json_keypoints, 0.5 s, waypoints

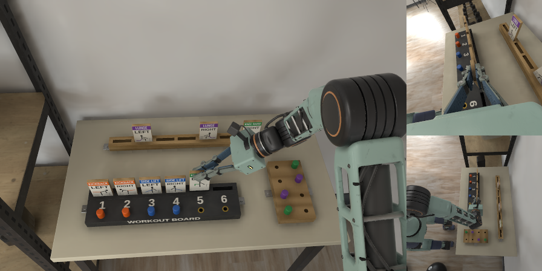R 486 221 945, 1 77 -64, 100 -1 0, 9. Base. Camera 8 281 1757, 60 -8 -80, -8 -100 3
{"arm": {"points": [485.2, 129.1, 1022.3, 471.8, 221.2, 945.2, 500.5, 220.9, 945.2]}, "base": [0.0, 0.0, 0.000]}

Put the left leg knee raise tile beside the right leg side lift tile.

{"arm": {"points": [485.4, 128.9, 1000.1, 476.2, 220.7, 922.7, 496.2, 220.4, 922.6]}, "base": [0.0, -0.6, 0.000]}
